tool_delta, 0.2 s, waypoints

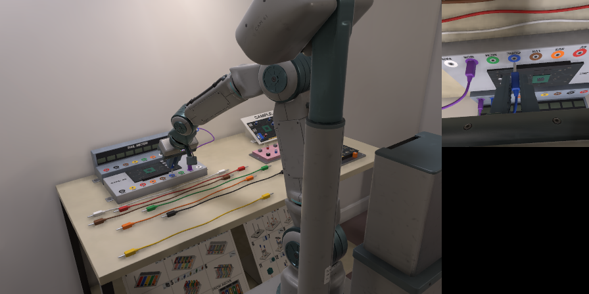R -179 486 1045, -33 80 50, -84 0 -55, 11. Base. Camera 570, -2 39 92, 100 5 0

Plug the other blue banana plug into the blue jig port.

R501500504500500500489
